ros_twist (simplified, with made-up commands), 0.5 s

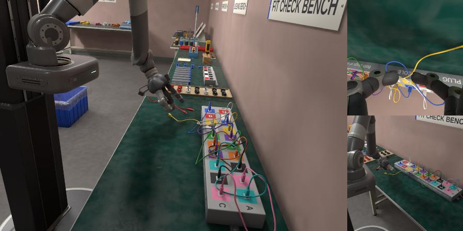R 446 277 838, 61 -17 -78, 2 98 -20, 22, tips 0 -24 158, 30 124 158, 0 21 160, -30 124 157. Base. Camera 689 -799 1280, -20 90 -39, 97 24 6

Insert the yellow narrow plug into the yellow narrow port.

twist: {linear: {x: -0.007, y: 0.032, z: 0.018}, angular: {x: 0.34, y: 0.17, z: -0.08}}
gripper: {position: 0.022}
thumb: {thumb_x: 0.000, thumb_y: 0.000, thumb_z: 0.000}
index: {index_x: 0.000, index_y: 0.000, index_z: 0.000}
middle: {middle_x: 0.000, middle_y: 0.000, middle_z: 0.000}
ring: {ring_x: 0.000, ring_y: 0.000, ring_z: 0.000}
cmd_vel: {linear: {x: 0.000, y: 0.000}, angular: {z: 0.000}}
